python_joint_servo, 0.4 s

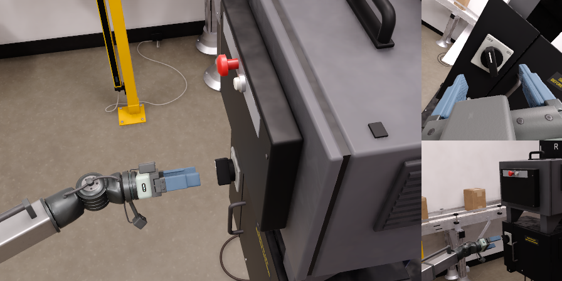R joints -24 92 160 160 -86 -23 41, 1019 327 1025, 100 0 0, 0 -71 71, 86. Camera 949 -326 1918, 11 64 -76, 98 -18 -1
arm.servo_j([-0.410, 1.600, 0.160, 0.160, -1.509, -0.410, 0.718])
arm.gripper.move(0.086)

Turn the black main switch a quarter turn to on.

arm.servo_j([-0.383, 1.599, 0.185, 0.185, -1.507, -0.376, 0.718])
arm.gripper.move(0.042)
